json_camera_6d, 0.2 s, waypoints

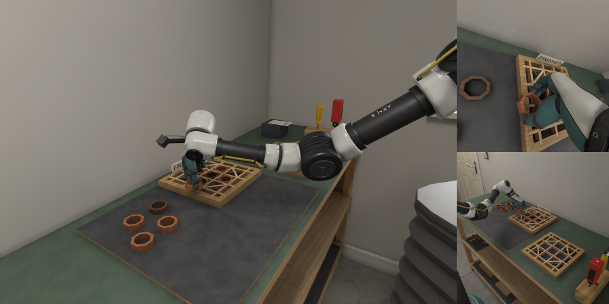R -114 94 860, 6 95 31, -39 -27 88, 49, tips 17 14 125, 20 79 126, 3 78 125, -10 40 66, -21 39 59. Base. Camera 469, -2 -93 -36
{"arm": {"position": [-0.114, 0.094, 0.860], "rotation": [-0.919, 0.178, -0.352, -0.389, -0.266, 0.882], "gripper": 0.049, "thumb": [0.017, 0.014, 0.125], "index": [0.020, 0.079, 0.126], "middle": [0.003, 0.078, 0.125], "ring": [-0.010, 0.040, 0.066], "little": [-0.021, 0.039, 0.059]}, "base": [0.000, 0.000, 0.000]}

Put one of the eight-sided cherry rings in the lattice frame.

{"arm": {"position": [-0.115, 0.095, 0.859], "rotation": [-0.919, 0.177, -0.351, -0.388, -0.266, 0.882], "gripper": 0.034, "thumb": [0.017, 0.024, 0.124], "index": [0.021, 0.075, 0.125], "middle": [0.004, 0.072, 0.124], "ring": [-0.010, 0.040, 0.066], "little": [-0.021, 0.040, 0.059]}, "base": [-0.007, -0.004, -0.030]}
